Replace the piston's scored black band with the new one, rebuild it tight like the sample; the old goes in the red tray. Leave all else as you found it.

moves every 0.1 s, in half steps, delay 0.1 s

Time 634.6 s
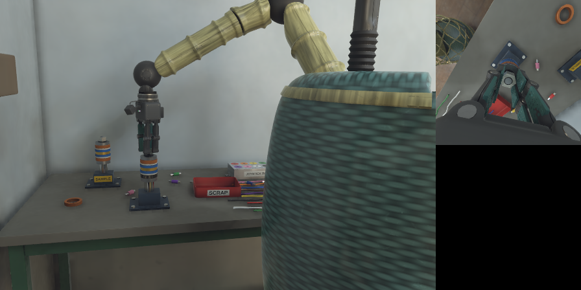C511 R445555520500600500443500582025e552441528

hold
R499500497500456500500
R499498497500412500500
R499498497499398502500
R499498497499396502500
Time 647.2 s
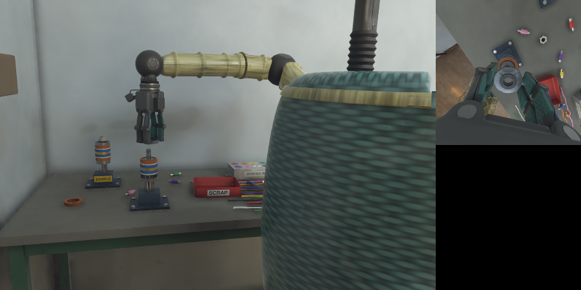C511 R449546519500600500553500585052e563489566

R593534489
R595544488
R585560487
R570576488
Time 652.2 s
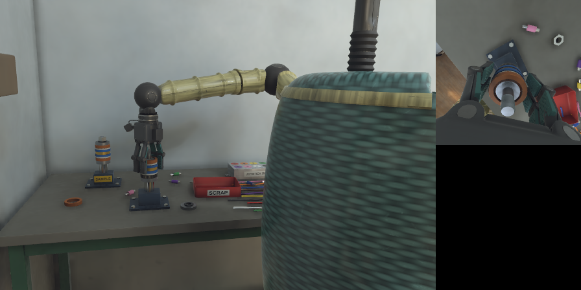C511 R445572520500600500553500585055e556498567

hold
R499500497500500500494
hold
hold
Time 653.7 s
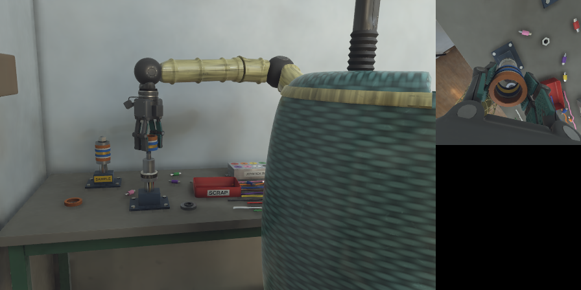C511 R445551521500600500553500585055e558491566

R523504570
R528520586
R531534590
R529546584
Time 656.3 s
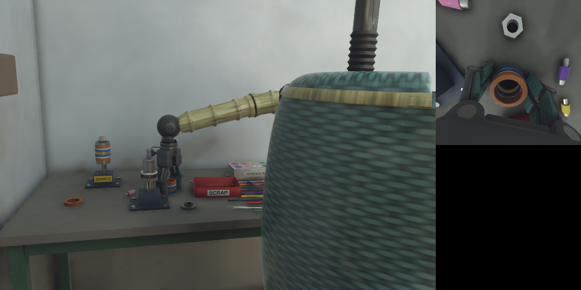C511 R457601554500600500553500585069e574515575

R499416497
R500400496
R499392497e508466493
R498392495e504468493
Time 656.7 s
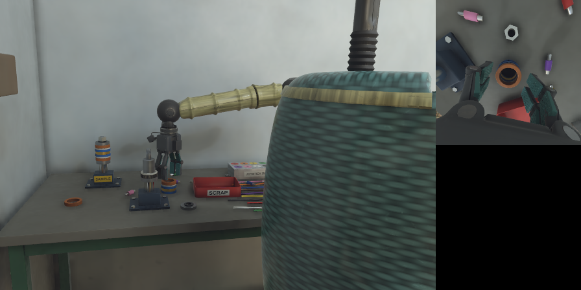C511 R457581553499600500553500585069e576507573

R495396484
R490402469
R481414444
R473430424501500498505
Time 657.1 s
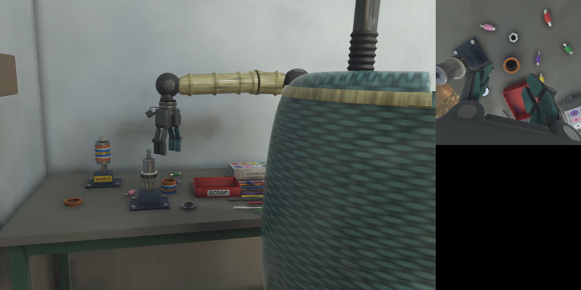C511 R456561550499600500553501585069e575501572

R470450413
R467466407
R469480410
R474494422
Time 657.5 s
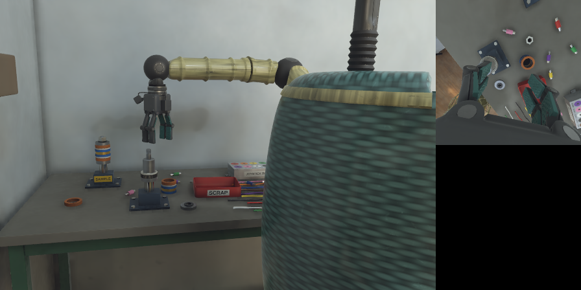C511 R448548529500600501553499585074e562490566

R484528450e469506494
R492562477e481528506
R497588496
R500598500
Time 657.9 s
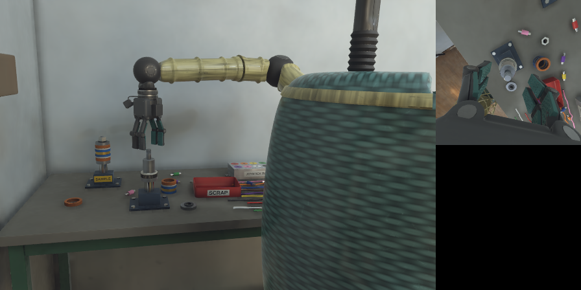C511 R445555520500600501553499585074e557492566

R499582497
R499556497
R501530498
hold
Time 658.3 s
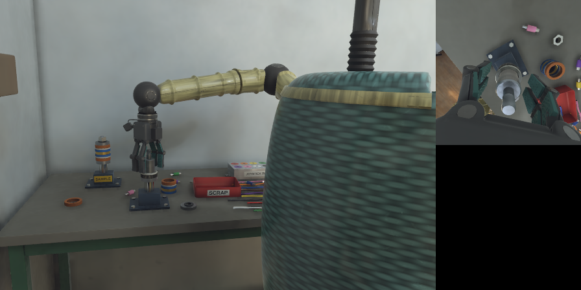C511 R445572520501600500553500585074e555499567

hold
hold
R500498500500500500475
hold
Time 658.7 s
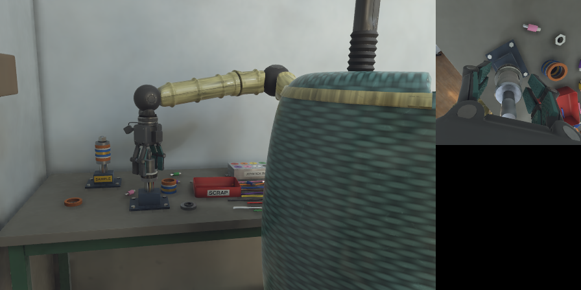C511 R445574520500600500553500585074e555499568

hold
hold
hold
R501500498500500500496
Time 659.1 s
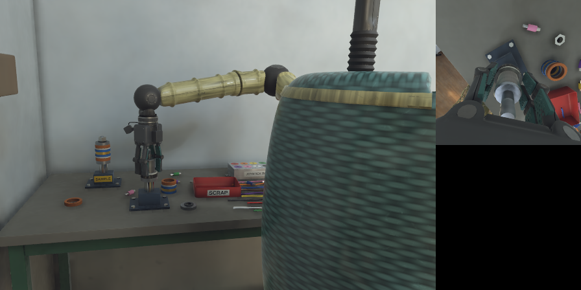C511 R445573520500600500553500585052e555499568

hold
hold
hold
R498482499
R498460499
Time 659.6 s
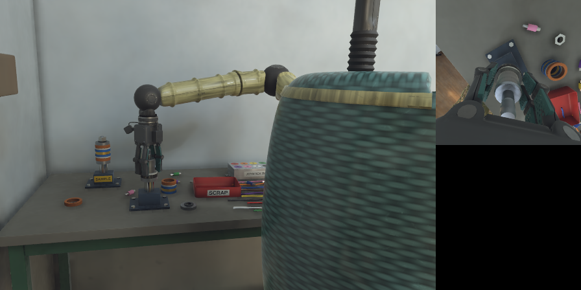C511 R445573520500600500553500585052e555499568

R501436498
R501420498
R498412499
R493414501
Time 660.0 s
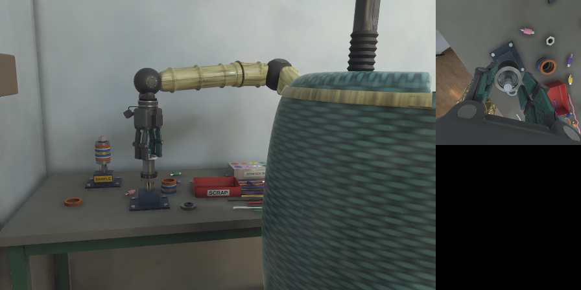C511 R445558520500600500553500585052e557494566

R474440511
R453472520e466496488
R427500529e446508486
R412516536
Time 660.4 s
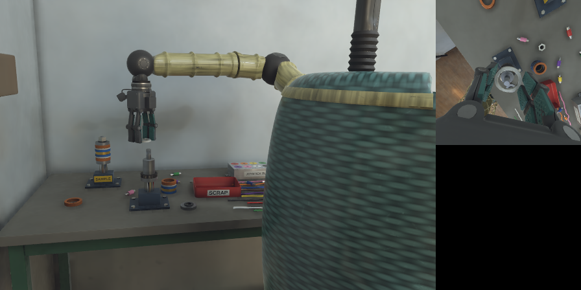C511 R438547523500600500553500585052e553489563

R405520539
R406520538
R406528538
R412540536
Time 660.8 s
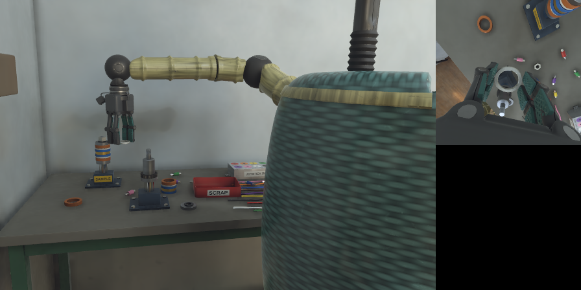C511 R415552533501600499553500585052e533493557

R424558531
R438578525
R461592517
R481600510
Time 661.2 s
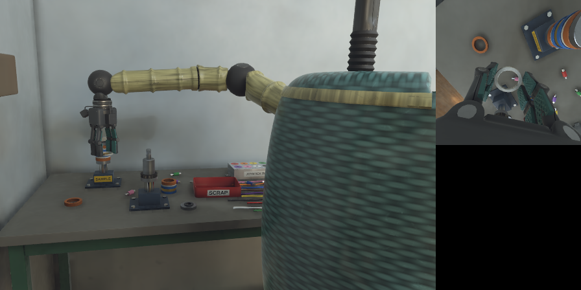C511 R402566539501600499553500585052e522499554

R492604502
R498604499
R501600498
R501590498
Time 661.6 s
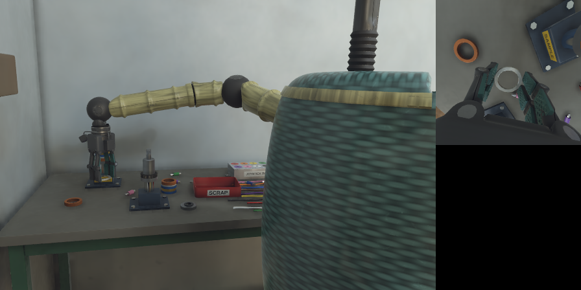C511 R400591540500600500553500585052e518512555

R500564500
R500540500
R501516498
hold
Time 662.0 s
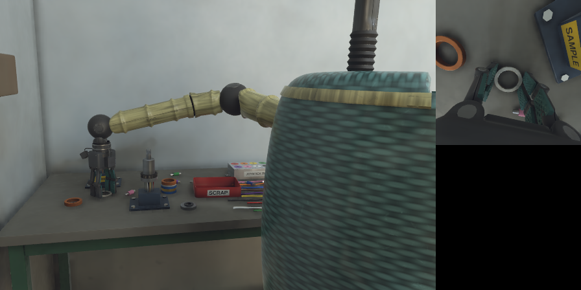C511 R400601540500600500553500585052e517517555

hold
hold
R500500500500500500514
hold
hold
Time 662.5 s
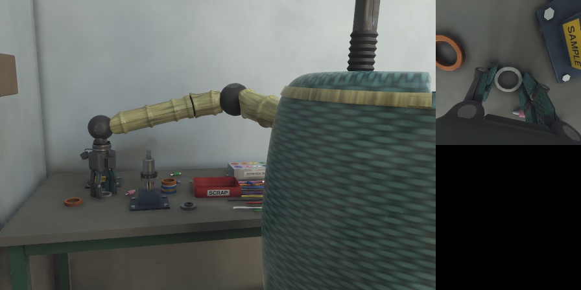C511 R400601540500600500553500585058e517517555

hold
hold
hold
R501472498
R501440498
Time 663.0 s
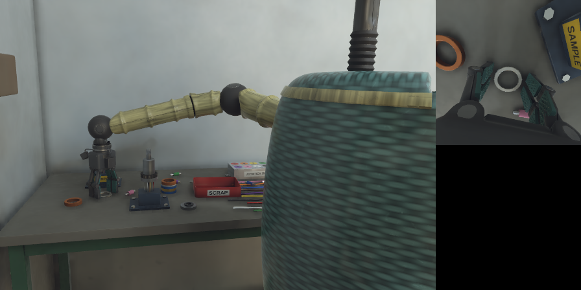C511 R400601540500600500553500585066e517517555

R501412498
R501398498
R501390498
R504390497
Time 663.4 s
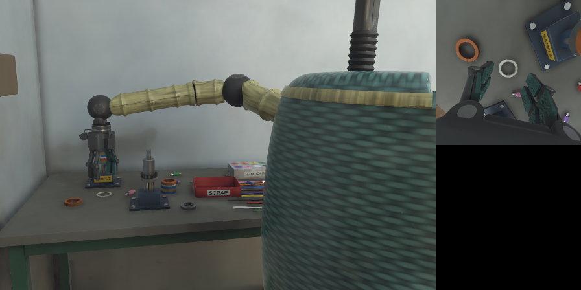C511 R401581540500600500553500585066e519509555

R518394492
R535402482
R560418474
R579436468500500500508
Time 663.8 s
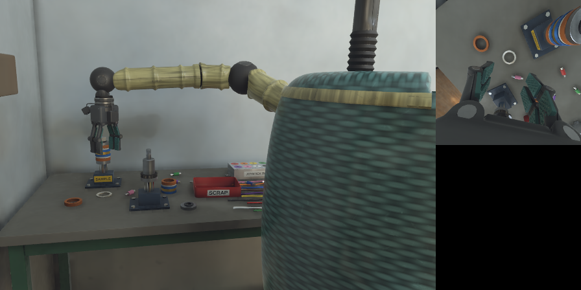C511 R406558537500600500553500585066e524497554

R591456463
R596472457
R599480456
R598484458
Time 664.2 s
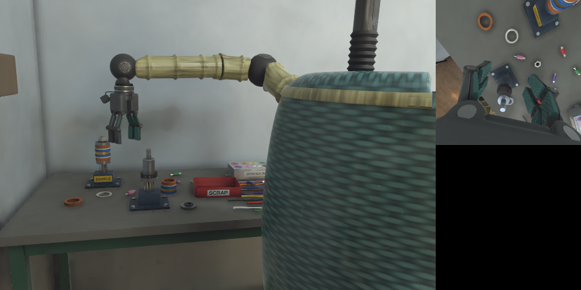C511 R426549528499600501553500585074e541490560

R589492462e564500521
R572506469
R543544480
R518578492
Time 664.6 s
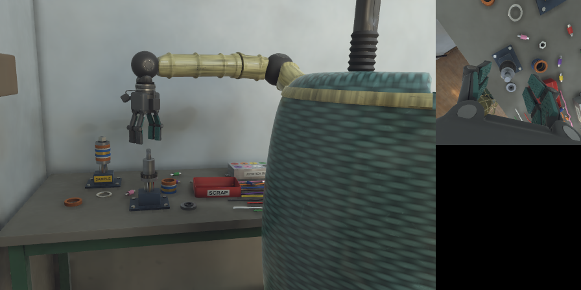C511 R444549521499600501553500585074e556489564

R505600498
R500602500
R501584498
R501558498
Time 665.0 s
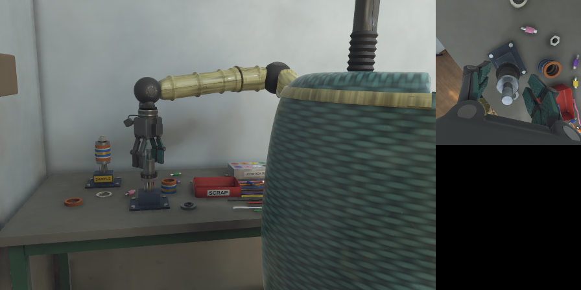C511 R445572520500600500553500585074e555498567

R501530498
hold
hold
hold
R498500499500500500476
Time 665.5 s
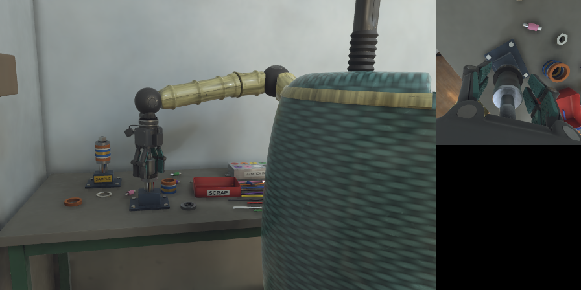C511 R445576520500600500553500585074e555500568

hold
hold
hold
hold
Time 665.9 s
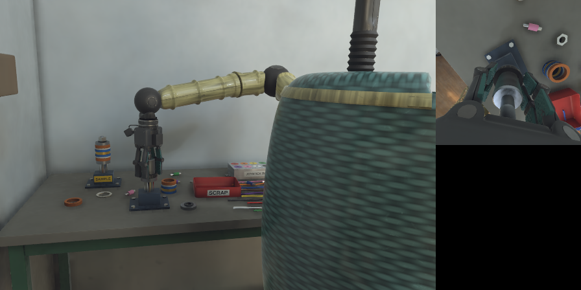C511 R445576520500600500553500585053e555500568

hold
R501476498
R501448498
R501422498e507476495
R501408498
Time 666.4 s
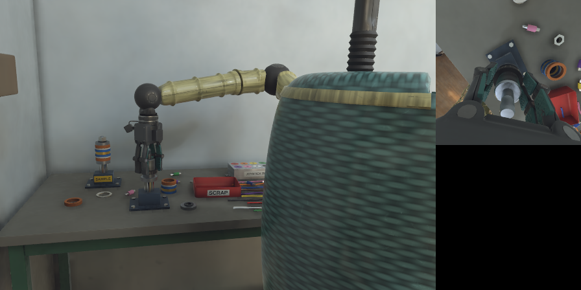C511 R445571520500600500553500585053e556497567

R502404501
R507410504
R528440515
R553474529
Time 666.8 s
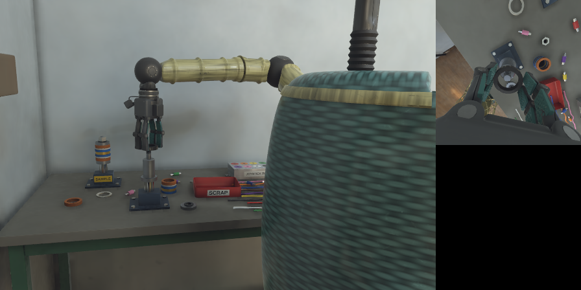C511 R446550520500600500553500585053e559490565

R574498545
R588510552
R592514553
R592514553
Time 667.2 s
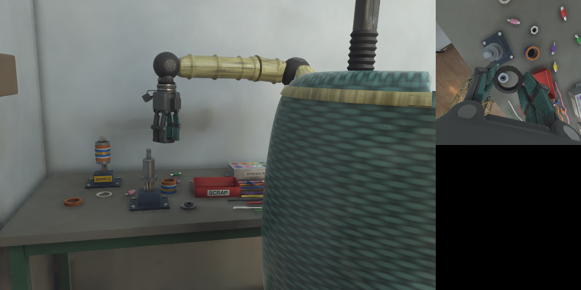C511 R461548529499600500553500585053e576493569

R590514552e600542514
R589516553e597548510
R591516554
R590518552
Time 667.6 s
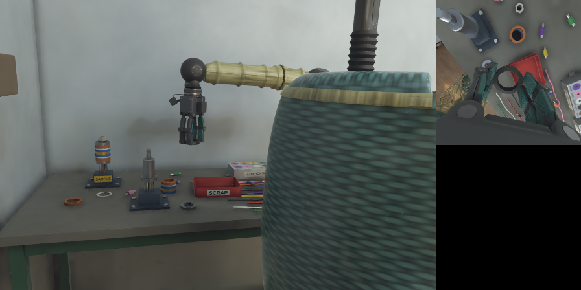C511 R482551541499600500553500585053e599502572

R585534549
R576552544
R557574533
R538586523
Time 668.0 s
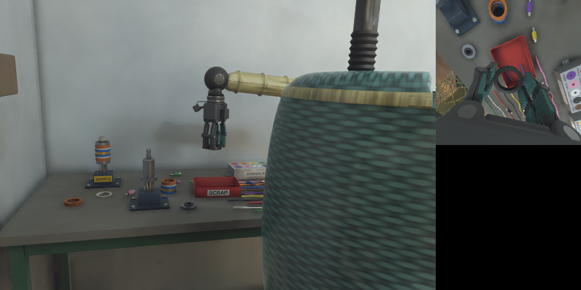C511 R501559552499600500553501585053e620514571

R518576510
R506554501
R501528498
hold
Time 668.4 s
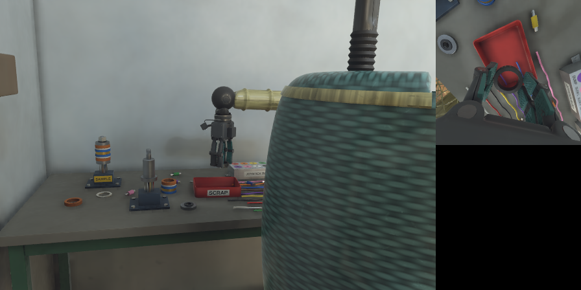C511 R506575555500600500553500585053e626521570

hold
hold
R491516500
R483536502
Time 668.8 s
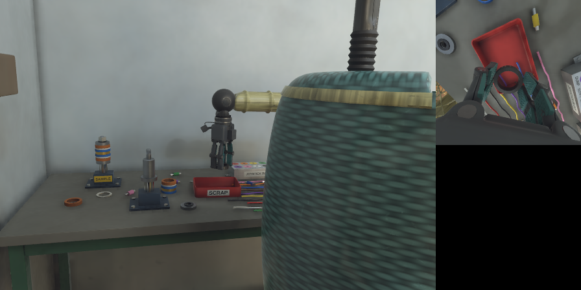C511 R506577555500600500553500585053e626521570

R479558505
R479570505
R487572502e485518506
R496564500
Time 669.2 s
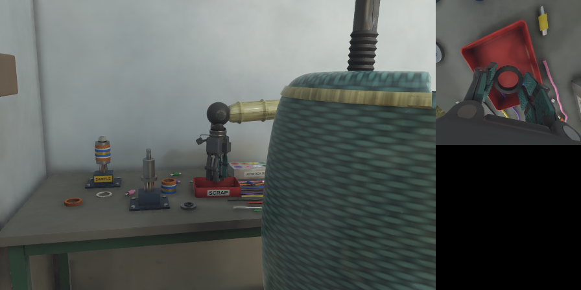C511 R502590556500600500553500585053e622521572

R500548500
R498528499
R499512497
hold
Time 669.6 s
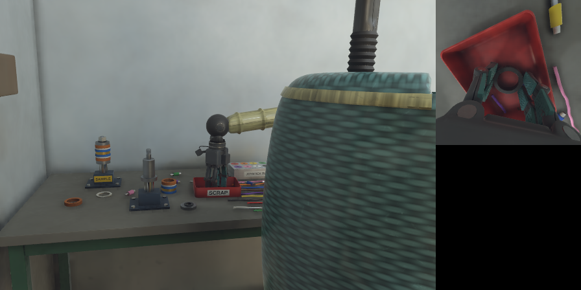C511 R502600556500600500553500585053e620524572

hold
hold
R500500500500500500514
hold
hold
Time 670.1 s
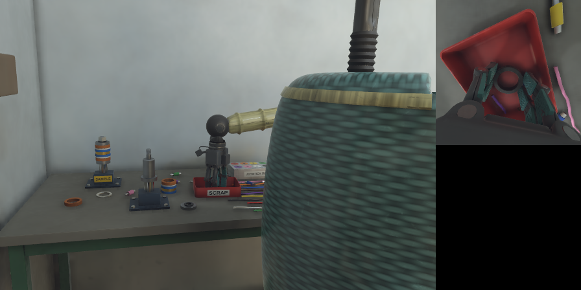C511 R502600556500600500553500585055e620524572

hold
hold
hold
R499472497
R499442497
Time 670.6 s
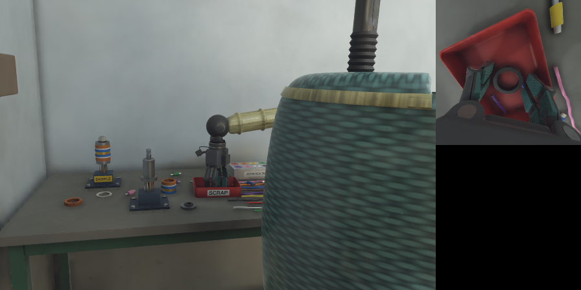C511 R502599556500600500553500585067e620524572

R499414497
R500398500
R500390500
R498390499
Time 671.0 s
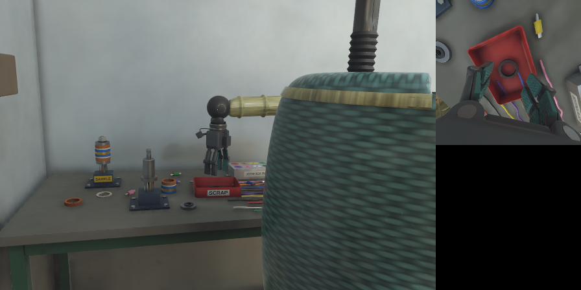C511 R502577556499600500553500585067e622519571

R495390497
R487392495e477470501
R466402488
R441418479
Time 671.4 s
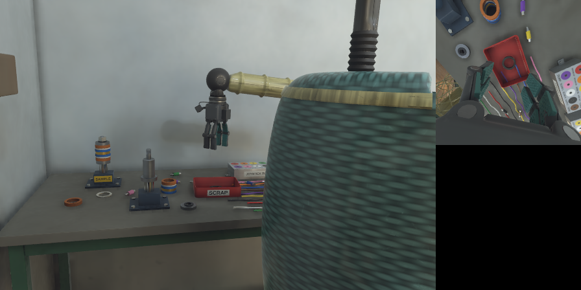C511 R498553555499600500553500585067e617512571

R417444473
R402470467
R397488464
R397496464
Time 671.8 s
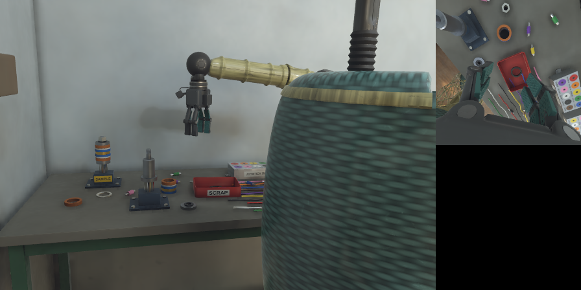C511 R481545550500600500553500585067e602502572

R396500466
R394500465
R394500465
R394502465e395484479
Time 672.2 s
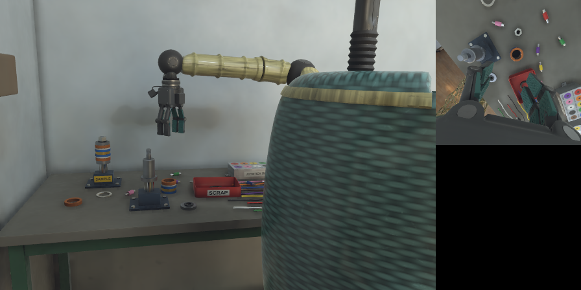C511 R455545542501600500553500585067e572492569

R394500465e394492476
R394502465e397490471
R396502466e400490466
R396500466
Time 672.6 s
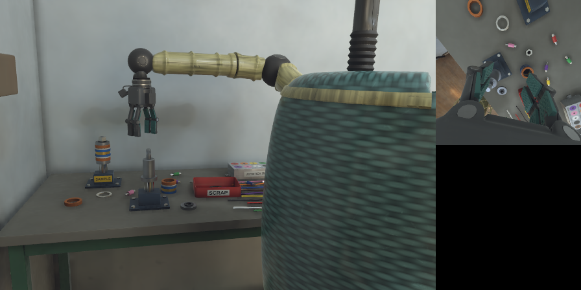C511 R434545535501600500553500585067e554490564

R394500465
R394502465
R396502466
R396502466
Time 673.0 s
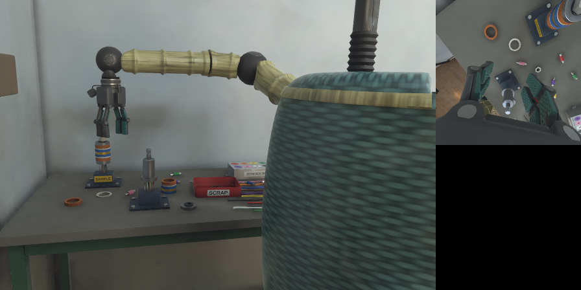C511 R411545528501600500553500585067e531489555

R397510467
R403520470
R430532478
R460536490
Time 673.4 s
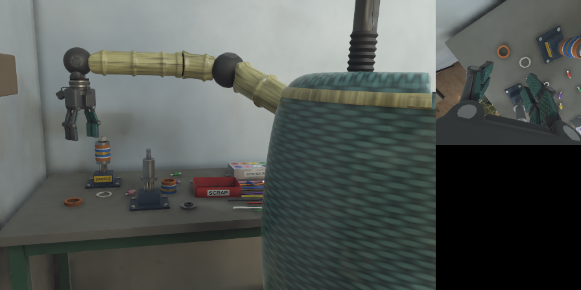C511 R389548521501600500553500585067e510492542

R485526499
hold
hold
hold
